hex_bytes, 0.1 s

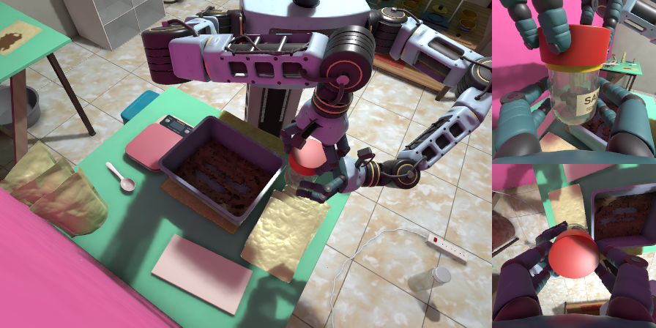R 151 464 332, 0 100 0, -76 0 65, 58, tips 19 -37 130, 19 37 131, -19 36 131, -19 -36 131. L 152 540 333, -100 0 -2, -2 0 100, 56, tips 18 36 131, 19 -37 131, -19 -38 131, -19 37 131. Base. Camera 828, 4 84 55, 100 -5 0

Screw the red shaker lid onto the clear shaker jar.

8008008008008008009E6800800800800800800800800800800800800800800800800800800A0A800800800800800800800800800800800800800800800
